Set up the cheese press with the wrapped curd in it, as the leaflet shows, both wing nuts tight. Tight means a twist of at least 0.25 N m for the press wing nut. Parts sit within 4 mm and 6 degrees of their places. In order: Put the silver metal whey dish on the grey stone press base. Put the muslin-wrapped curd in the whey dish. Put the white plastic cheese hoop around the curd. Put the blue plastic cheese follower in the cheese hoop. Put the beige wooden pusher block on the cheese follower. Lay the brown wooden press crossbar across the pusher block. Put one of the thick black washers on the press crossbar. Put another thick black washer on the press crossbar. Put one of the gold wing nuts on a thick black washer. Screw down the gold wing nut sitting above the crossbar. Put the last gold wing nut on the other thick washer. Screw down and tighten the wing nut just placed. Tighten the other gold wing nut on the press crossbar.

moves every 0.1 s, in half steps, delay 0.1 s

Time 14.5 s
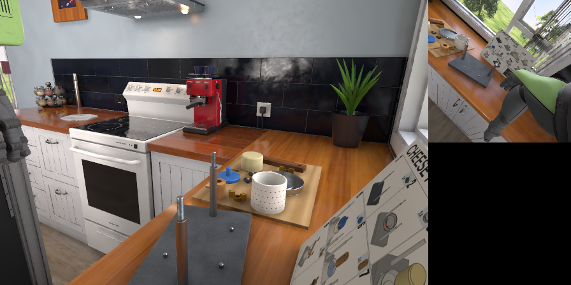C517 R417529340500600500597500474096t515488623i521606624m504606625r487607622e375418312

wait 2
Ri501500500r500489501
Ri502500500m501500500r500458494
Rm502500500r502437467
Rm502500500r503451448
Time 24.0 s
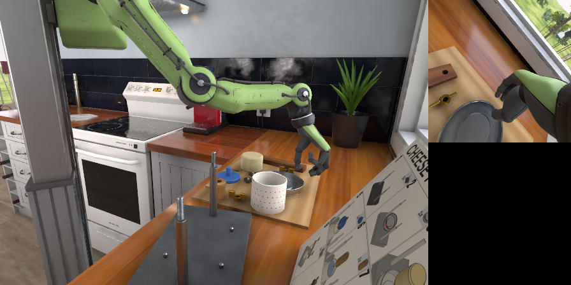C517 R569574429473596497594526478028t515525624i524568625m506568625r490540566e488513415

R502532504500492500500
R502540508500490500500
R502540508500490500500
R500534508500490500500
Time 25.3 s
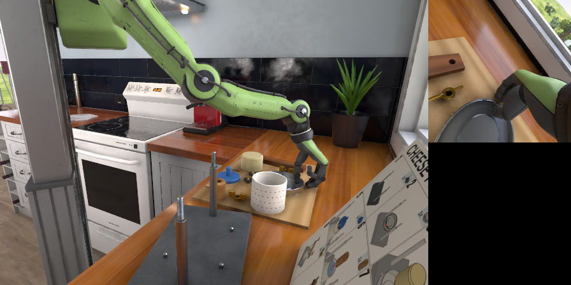C517 R570585431473596495596526488018t515531624i524564625m506564625r490540566e491511419

Rt500504500i500495500m500496500
Rt500504500i500495500m500496500
Rt500505500i500495500m500496500
Rt500505500i500495500m500496500
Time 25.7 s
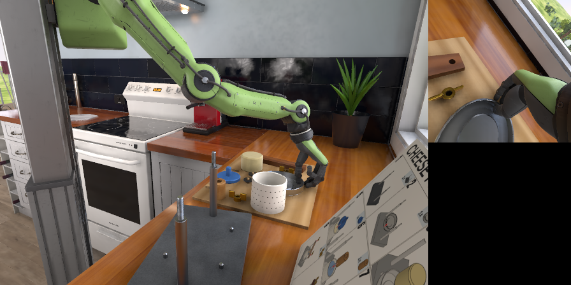C517 R570585430473596495596526488007t515536624i524557625m506558625r490540566e491511419

Rt500505500i499495500m500495500
Rt500502500i499495500m500495500
Rt500500499i499500499m500495500
Rt501515495i498493497m500496497r500500499
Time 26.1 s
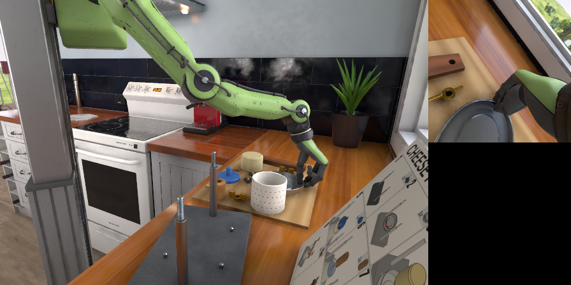C517 R570585431473596495596526488001t515538625i524553626m506553626r490540566e491511419

Rt503528488i497488495m499491494r500500497
R500496500t505537481i496483492m499487491
R500482500500502500500r500500497
R500466500500508500500r500500497
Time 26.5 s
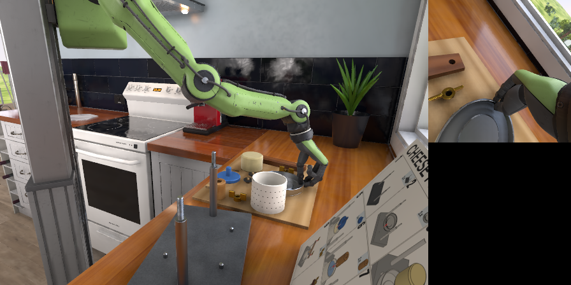C517 R570585430473596495596526488000t515540624i525552625m503552624r490540563e490512418

R494446506502514500500
R486432512504516500500r500501497
R470420516500508502500
R454414518498500504500
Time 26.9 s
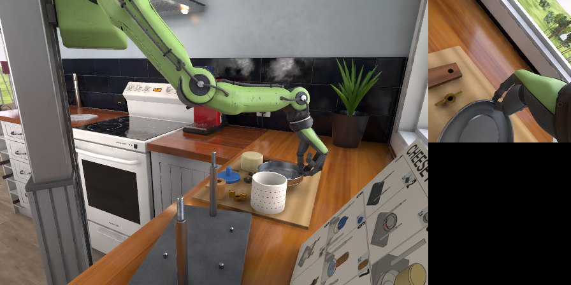C517 R568573432474596499594526479000t515540624i526551625m502551623r490541559e486515415

R444412518498498504500t504535481i493484492r500501498
R438412518498498504500
R434414515498496502500
R436420515i493483491r500501498
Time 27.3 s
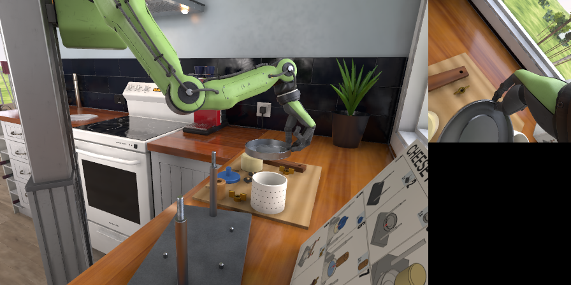C517 R555553435473596497594526480000t515540624i526551625m502551623r490542557e479520412

R442430514500498502500
R450442512500498502500
R462454510
R472466508500498500500
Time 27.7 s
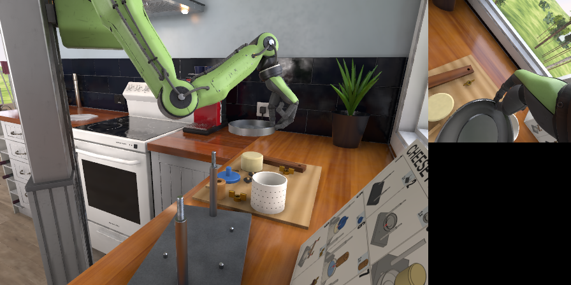C517 R543539436473596496595525482000t514541624i522553625m502551623r490543555e476521411

R484482506t504534482
R494496504500500502500
hold
hold
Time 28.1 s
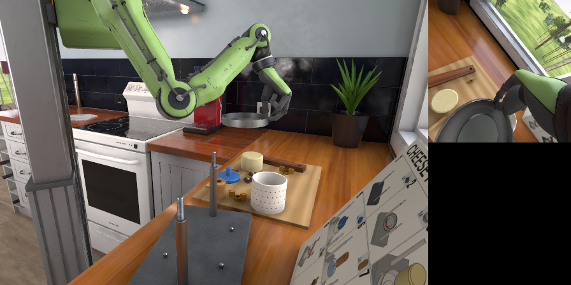C517 R540536437474596496595525482000t514541624i522553625m502551623r490543555e476521411

hold
R500498502
Rt503534482i497481491
R500498502500500502500
hold
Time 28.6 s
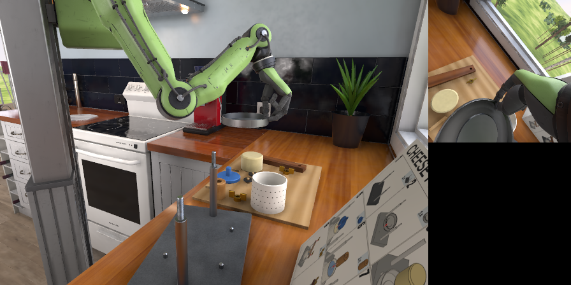C517 R541536437473596496595526482000t514541624i522553625m502551623r490543555e476521411

hold
hold
R498498502 B499500497
B498500488
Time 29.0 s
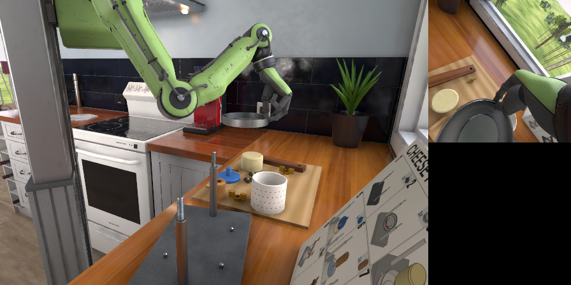C517 R541536437473596496595526482000t514541624i523553625m502551623r490543555e476521411

Rt502534482 B496500475
B493500462
B491500451
R496498498 B490500443
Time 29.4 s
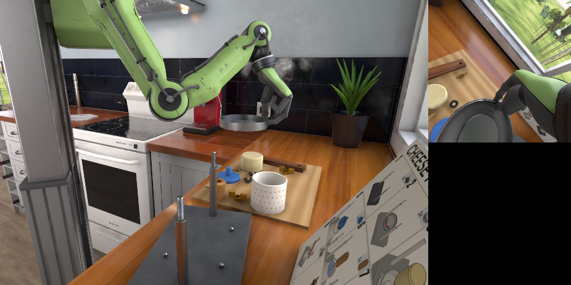C517 R536536420473596499592526471000t514541624i523552625m502551623r490543555e469521402

B489501437
B489501431
R500498500 B489501429
B489501429
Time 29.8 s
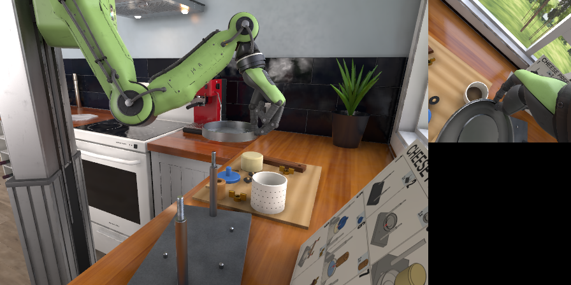C517 R522536390473596505584526452000t514541624i523552625m502551623r490543555e452521387

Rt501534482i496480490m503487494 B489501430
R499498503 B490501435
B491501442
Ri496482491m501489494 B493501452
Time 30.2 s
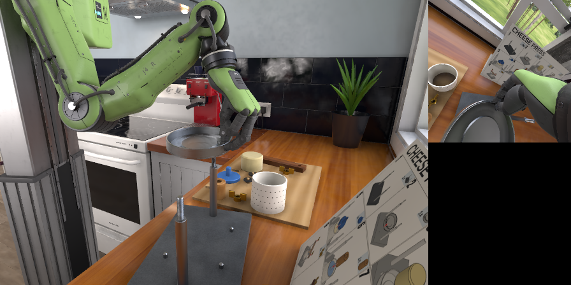C517 R503536366475596510573526437000t512540624i523550625m505553625r490543555e434521376

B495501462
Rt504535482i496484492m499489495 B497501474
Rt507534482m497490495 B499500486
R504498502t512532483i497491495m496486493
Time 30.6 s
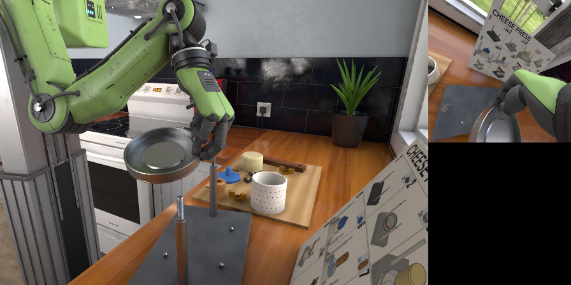C517 R494536358476596512568526431000t503546621i521541621m509557626r490543555e427521373

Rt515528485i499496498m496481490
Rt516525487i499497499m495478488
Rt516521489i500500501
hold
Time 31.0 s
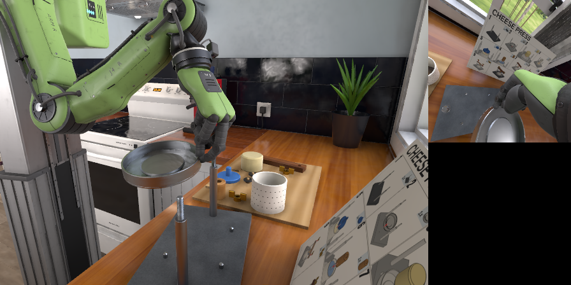C517 R495536358476596513568526431000t504551620i522541621m506557627r490543555e427521373

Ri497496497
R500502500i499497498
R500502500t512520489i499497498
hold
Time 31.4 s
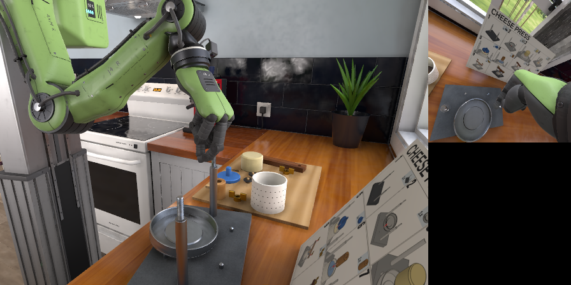C517 R495536358475596513567526431000t506554618i519538619m506558627r490543555e427521373

R500500500i500497498
R503514498t511512494i501503502m499483491r500499502
R507532493500498500500t509492502i504516505m500496495r500498506
R509552489t508474505i505527506m500508498r500497507
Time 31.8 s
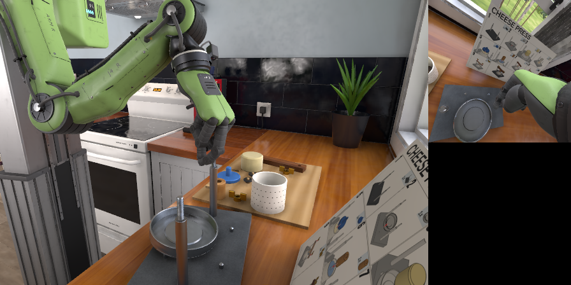C517 R495539357475596513568526431000t507553619i521542621m506559627r490542558e426522374

R511566488500496500500t506472504m501511499r500499506
R511576485500496500500t503478503i502517502r500500505
R510582483499496498500i499508501m500504501
R505580487t501497501r500500502
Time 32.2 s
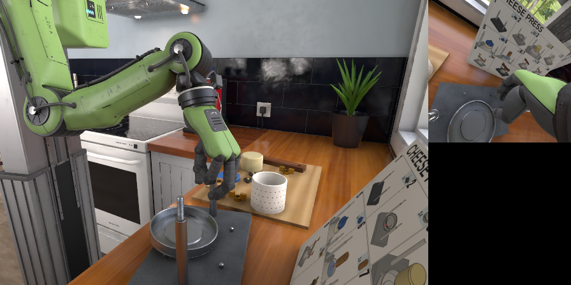C517 R498556353475596512570527433028t514525623i525567625m506569626r490541565e423523375

R500570490
R500556493499498498500t500501501m500499499
R499542496499496498500
R499524498
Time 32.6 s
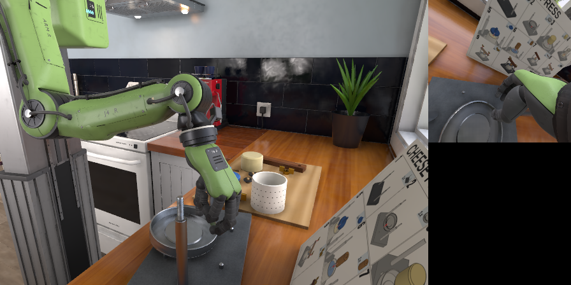C517 R498568352475596511571526435028t515525624i523568626m506568625r490540566e420525376

hold
hold
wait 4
R502500499
hold
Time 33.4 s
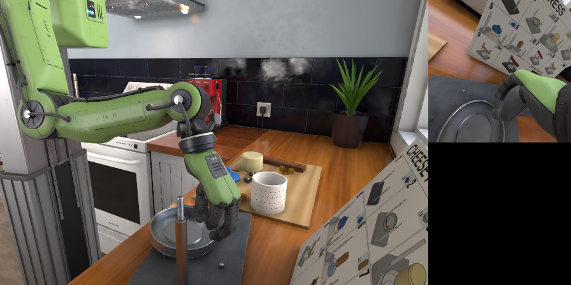C517 R498570352475596511571526435028t515526624i523568626m506568625r490540566e420525376

R500500500
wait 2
R496506498502506499500
R493516493502514499500
R492522491503518498500
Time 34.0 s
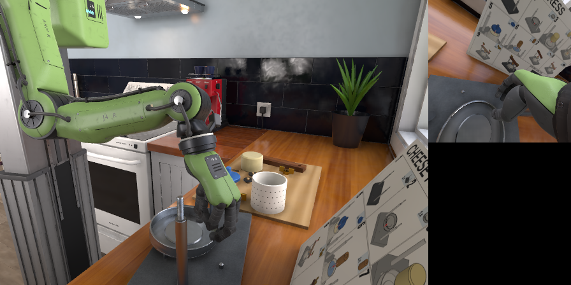C517 R497571351476596512569526433028t515526624i523568626m506568625r490540566e419525375

R493522493502516496500
R496524498
R501530502500496500500
R503530505500492500500
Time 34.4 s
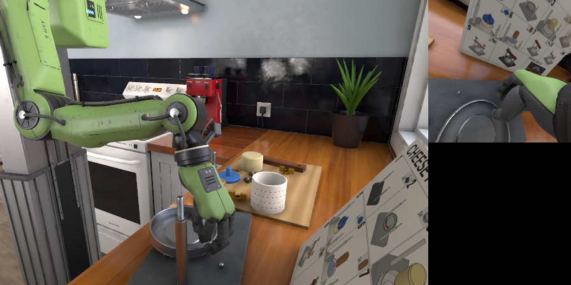C517 R496576350479596516564526428028t515526624i523568626m506568625r490540566e418525376

R505526504500492500500
R502516503
R501506502
hold
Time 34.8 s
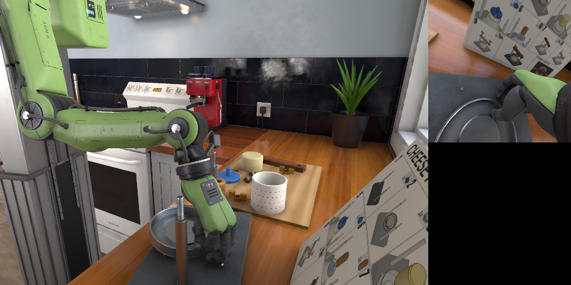C517 R497581351478596515567526431028t515526624i523568626m506568625r490540566e418525377

hold
Rt500503500i500496500m500498500
Rt500505500i500494500m500495500
Rt500505500i500494500
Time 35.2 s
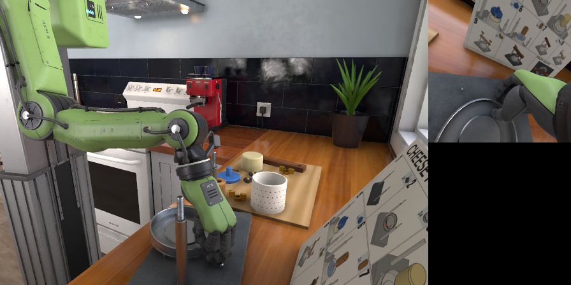C517 R497581351478596515567526431022t515528624i524565626m506566625r490540566e418525377

Rt500505500i500494500m500495500
Rt500504500i500494500m500495500
Rt500504500i500493500m500495500
Rt500505500i500493500m500495500
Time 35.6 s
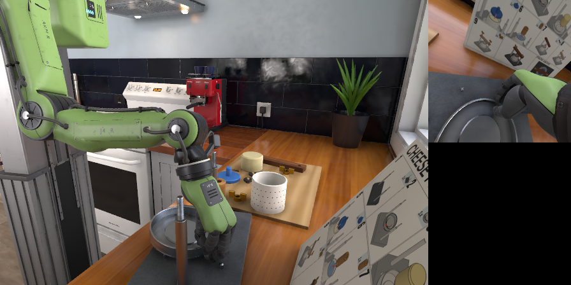C517 R497581351478596515567526431010t515534624i524557626m506559625r490540566e418525377

Rt500505500i500493499m500495500
Rt500505500i500495499m500495500
Rt500505500i500498499m500495500
Rt500505498i499496499m500499499
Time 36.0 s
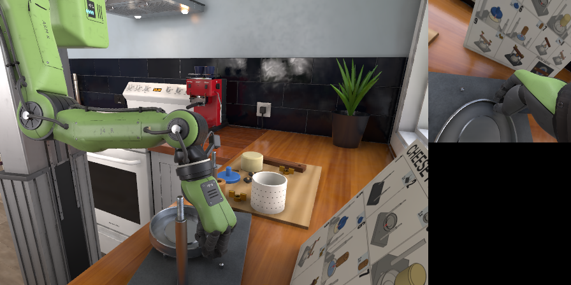C517 R497581351478596515567526431000t515538625i524553626m506553626r490540566e418525377

Rt502517493i497490496m500494496r500500498
Rt504528486i495484493m499488492r500500497
Rt504532483i495482491m499486492r500500497
R500498500t505532483i497480490r500500497
R500486500r500500497
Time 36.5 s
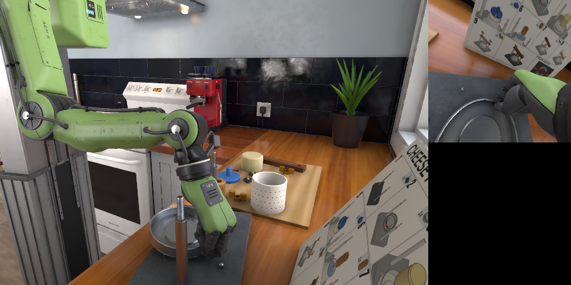C517 R497581351478596515567526431000t514541624i521552626m503551624r490541563e418525377

R501472502500504500500i496481491r500500497
R504458499499502503500t504532483m503489494r500501497
R508448497
R522462490499498503500t502533482i494482491r500501497
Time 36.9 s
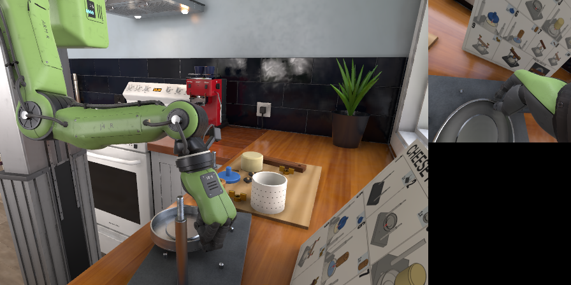C517 R497574350478596515566526430000t516540624i525551625m503550623r490541559e420525375

R537488479500500500500
R540508480502502499500
R530516484502506499500r500501499
R517512493502504499500
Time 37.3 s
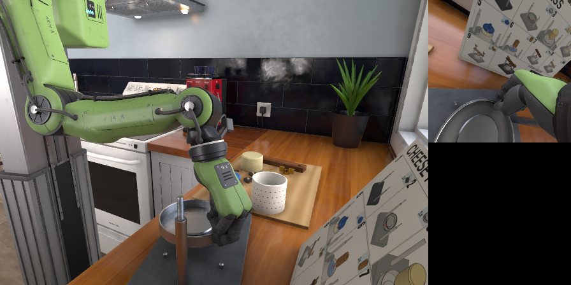C517 R504572347478596515566526429000t516540624i522551626m504551624r490542556e427521374

R504504499
hold
Rt502533483i496481491m501489494
hold
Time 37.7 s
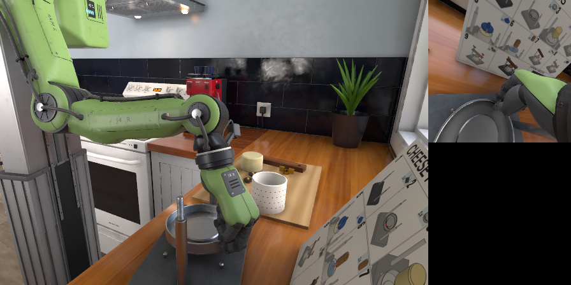C517 R505574346479596515565526428000t516540624i522551626m504551624r490543556e428521374

R500502500502504499500
R496506498502508499500
R494508495503510501500
R492510496503512501500
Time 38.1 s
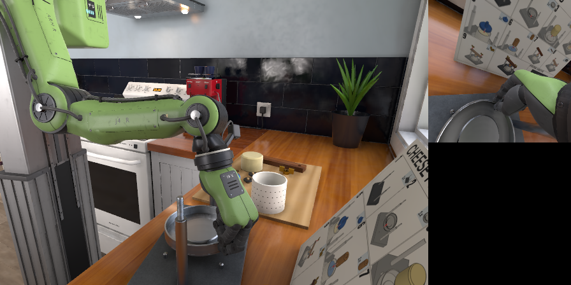C517 R505575345480597517562526426000t515540624i524551626m503550624r490543556e427521373

R495512496502510499500t501533482
R496514498502506499500
R498516501
R501516504500498500500
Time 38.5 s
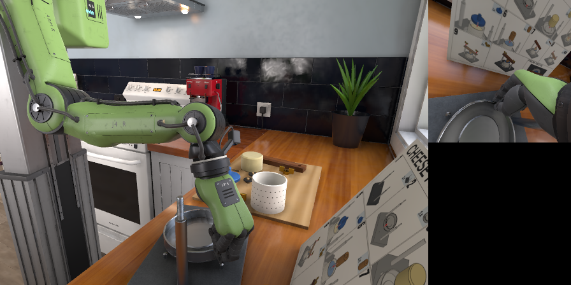C517 R504578344482597519558526423000t515540624i524551626m503551624r490543556e426521373

R503516505500496500500
R502514503501496502500
hold
R501502502500498500500
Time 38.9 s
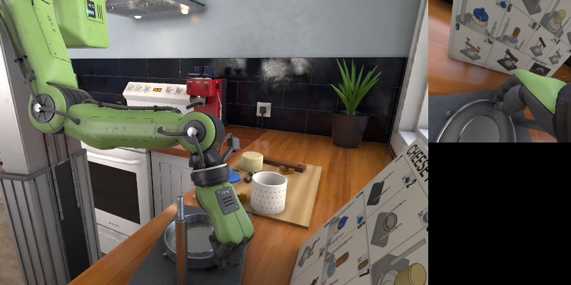C517 R504581344481596519560526424000t515540624i524551626m503550624r490543556e427521374

hold
Ri494481490
hold
hold
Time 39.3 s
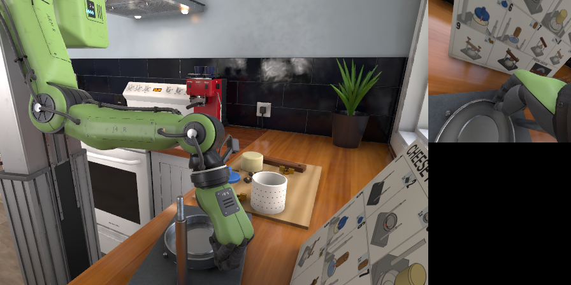C517 R504581344481597518560526424000t514539624i524551625m503550623r490543556e427521374

R501500504
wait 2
R503502505
R505502507501498502500
hold
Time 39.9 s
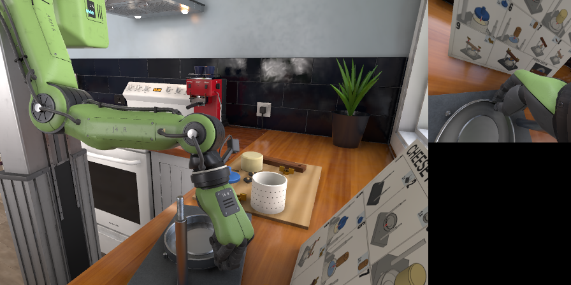C517 R504581344481596519560526425000t514539624i525550625m503550623r490543556e427521374

Rt500533482i493480490
hold
hold
Rt499518493i497490495m502494497
